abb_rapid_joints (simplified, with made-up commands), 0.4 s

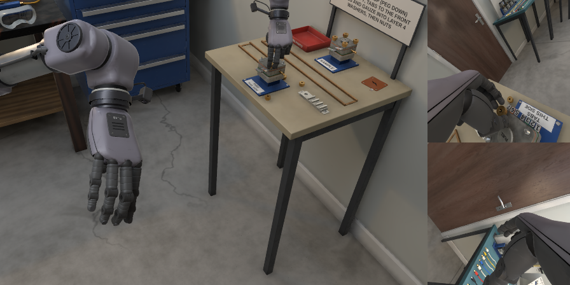R joints -17 26 135 159 94 -156, 338 -368 291, -13 -48 -87, 90 -42 9, 96, tips 15 -12 123, 26 105 124, 5 106 125, -16 106 122, -40 102 103. L joints -24 49 88 91 -53 -82, 265 467 105, -2 1 -100, -53 85 1, 20, tips 16 -30 124, 22 -65 126, 5 -64 125, -12 -42 57, -28 -40 51. Torso joints 734. Base. Camera 700 -662 797, -37 65 -66, 86 52 3
T_ROB_R: MoveAbsJ [-17.0,26.3,135.0,159.2,94.2,-156.5], v10, fine, tool0;
T_ROB_R: g_MoveTo 96.0;
T_ROB_R: Set_thumb [15.0,-12.1,123.1];
T_ROB_R: Set_index [25.9,105.4,124.4];
T_ROB_R: Set_middle [5.0,106.3,125.3];
T_ROB_R: Set_ring [-16.1,106.2,121.7];
T_ROB_R: Set_little [-39.7,102.0,103.2];
T_ROB_L: MoveAbsJ [-24.2,49.2,87.9,90.5,-52.6,-81.8], v10, fine, tool0;
T_ROB_L: g_MoveTo 20.1;
T_ROB_L: Set_thumb [15.5,-29.5,123.7];
T_ROB_L: Set_index [22.0,-64.8,125.6];
T_ROB_L: Set_middle [5.0,-64.4,125.2];
T_ROB_L: Set_ring [-11.7,-42.0,56.8];
T_ROB_L: Set_little [-27.6,-39.6,51.3];
Set_torso [733.7];
Set_base [0.0,0.0,0.0];

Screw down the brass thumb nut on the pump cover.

T_ROB_R: MoveAbsJ [-17.0,26.4,135.0,159.1,94.2,-156.5], v10, fine, tool0;
T_ROB_R: Set_thumb [15.0,-12.0,123.1];
T_ROB_L: MoveAbsJ [-36.8,44.2,98.8,56.3,-24.2,-23.7], v400, fine, tool0;
T_ROB_L: g_MoveTo 20.3;
T_ROB_L: Set_thumb [15.4,-29.4,123.6];
T_ROB_L: Set_index [21.9,-64.4,125.5];
T_ROB_L: Set_middle [5.0,-64.7,125.1];
T_ROB_L: Set_ring [-11.5,-39.9,64.6];
T_ROB_L: Set_little [-27.3,-37.6,58.6];
